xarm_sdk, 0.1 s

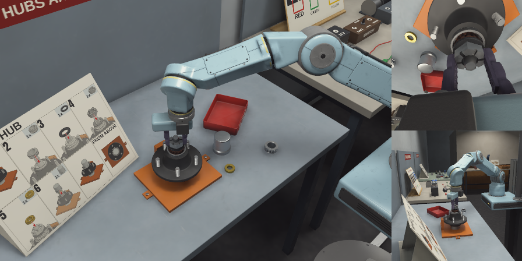R 513 506 1016, 0 0 -100, 57 82 0, 35. Base. Camera -83 948 1755, 56 -46 -69, -64 -77 0
arm.set_servo_cartesian([512.6, 506.1, 1016.0, -179.9, 0.0, 145.5])
arm.set_gripper_position(410)
base.move(0.0, 0.0, 0.0)

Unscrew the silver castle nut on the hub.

arm.set_servo_cartesian([519.3, 503.9, 1017.0, -180.1, -0.5, 168.8])
arm.set_gripper_position(0)
base.move(0.0, -0.2, 0.0)
